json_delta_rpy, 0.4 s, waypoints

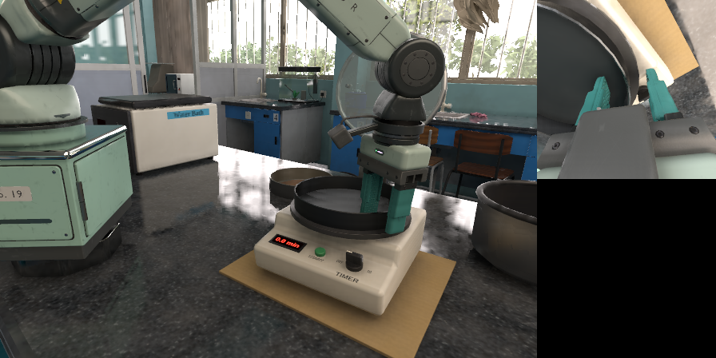R 577 -159 139, -2 6 -100, 34 -94 -6, 50. Camera 368 -636 355, 6 95 -31, 100 -6 1

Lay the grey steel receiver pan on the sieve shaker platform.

{"arm": {"position": {"x": -4.1, "y": -5.5, "z": 67.2}, "rotation": {"roll": -1.9, "pitch": -0.6, "yaw": 0.1}, "grip": 1.00}}
